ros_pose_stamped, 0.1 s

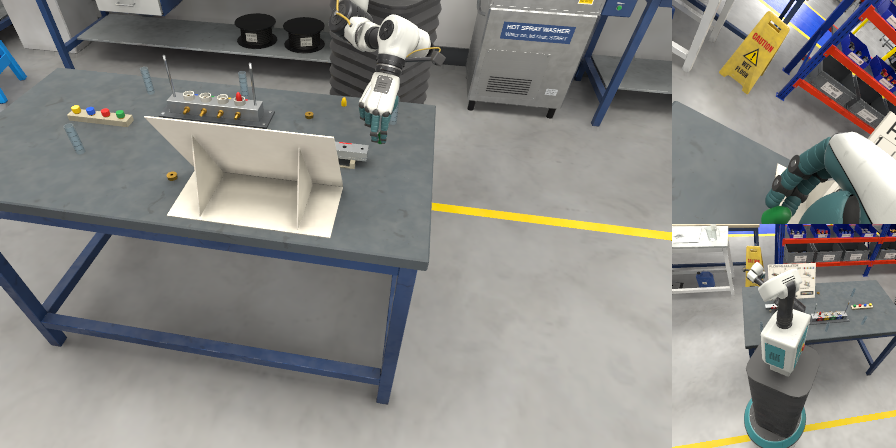R 476 -660 1041, 0 -2 -100, 37 -93 2, 10, tips 15 33 124, 24 58 125, 6 59 126, -10 43 56, -22 42 51. Base. Camera 1006 -1407 1663, -47 52 -71, 74 68 1
pose: {position: {x: 0.4764, y: -0.6596, z: 1.0410}, orientation: {x: 0.982, y: 0.186, z: -0.004, w: 0.011}}
gripper: {position: 0.0104}
thumb: {thumb_x: 0.0145, thumb_y: 0.0330, thumb_z: 0.1243}
index: {index_x: 0.0239, index_y: 0.0577, index_z: 0.1251}
middle: {middle_x: 0.0063, middle_y: 0.0592, middle_z: 0.1255}
ring: {ring_x: -0.0098, ring_y: 0.0426, ring_z: 0.0556}
little: {little_x: -0.0220, little_y: 0.0419, little_z: 0.0509}
base: {forward: 0.0000, left: 0.0000, turn_left: 0.000}

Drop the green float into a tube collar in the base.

pose: {position: {x: 0.4748, y: -0.6595, z: 1.0420}, orientation: {x: 0.982, y: 0.186, z: -0.003, w: 0.011}}
gripper: {position: 0.0000}
thumb: {thumb_x: 0.0158, thumb_y: 0.0460, thumb_z: 0.1206}
index: {index_x: 0.0227, index_y: 0.0522, index_z: 0.1232}
middle: {middle_x: 0.0059, middle_y: 0.0516, middle_z: 0.1220}
ring: {ring_x: -0.0102, ring_y: 0.0421, ring_z: 0.0560}
little: {little_x: -0.0216, little_y: 0.0417, little_z: 0.0512}
base: {forward: -0.0295, left: 0.0051, turn_left: -0.095}
